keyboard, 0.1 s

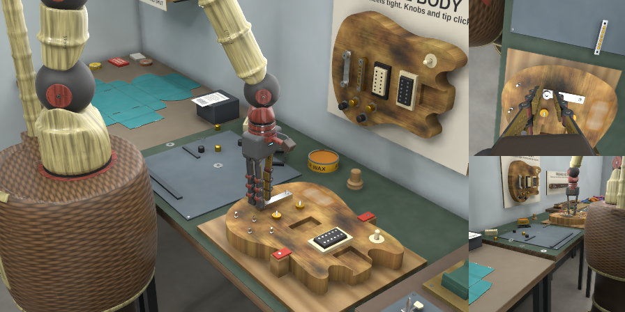R 50 778 1235, 0 100 0, 66 1 75, 27. Base. Camera 1695, -1 47 88, 100 2 0

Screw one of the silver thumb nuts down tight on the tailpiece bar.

> r1 q7 x27
